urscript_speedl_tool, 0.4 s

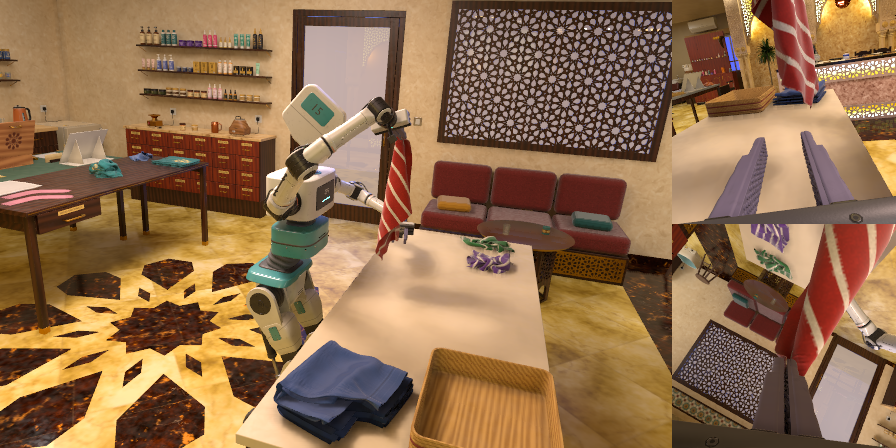R 253 213 1786, 43 40 81, -89 34 30, 2. L 312 696 2021, -15 9 -98, -99 0 15, 40. Base. Camera 857, 1 30 95, 100 -5 0

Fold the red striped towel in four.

speedl(in_tool([0.000, 0.000, 0.000, 0.00, 0.00, 0.00]), a=5) # right
rq_move(250) # right
speedl(in_tool([0.000, 0.000, 0.000, 0.00, 0.00, 0.00]), a=5) # left
rq_move(175) # left
set_base([0.000, 0.000, 0.000])
